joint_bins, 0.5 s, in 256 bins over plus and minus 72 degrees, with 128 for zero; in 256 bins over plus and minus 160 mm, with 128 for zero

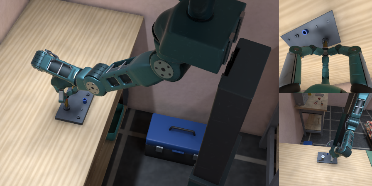R joints 6 40 46 -34 -108 -59, 536 -108 90, 0 0 -100, 66 76 0, 12, tips 0 -15 135, 13 7 134, -12 7 135. Torso joints 779. Base. Camera -150 828 1432, 24 -61 -75, -91 -42 5

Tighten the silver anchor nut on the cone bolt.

130 134 115 138 124 150 0 128 127 128 130 129 128 127 129 129 128 128 128 128
